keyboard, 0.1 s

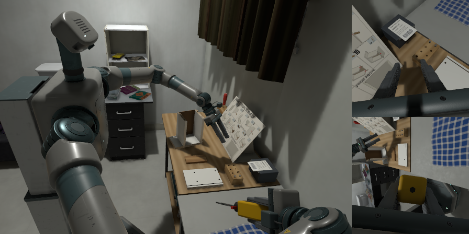R 236 515 398, -11 69 71, -3 71 -70, 42. L 315 725 1039, 53 77 -37, -53 -4 -84, 50. Base. Camera 909, 2 50 87, 100 -4 0

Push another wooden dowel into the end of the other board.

R> x10 L> d10 f11 s19 e2 l1
